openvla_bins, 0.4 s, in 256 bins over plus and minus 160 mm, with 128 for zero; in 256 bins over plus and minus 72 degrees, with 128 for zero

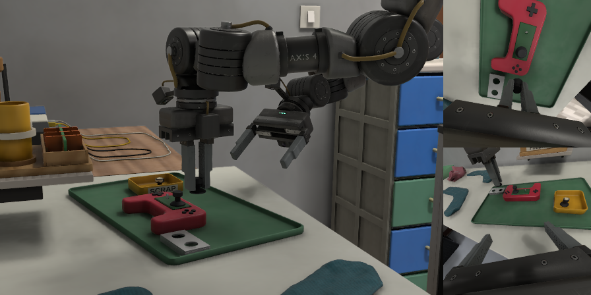R 76 18 1141, -53 66 -53, -78 -12 62, 110. L -39 55 930, 0 98 20, 85 -10 52, 16. Camera 1108, 0 -98 -20

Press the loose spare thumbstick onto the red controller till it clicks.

128 128 128 128 128 128 255 89 121 184 128 128 128 0
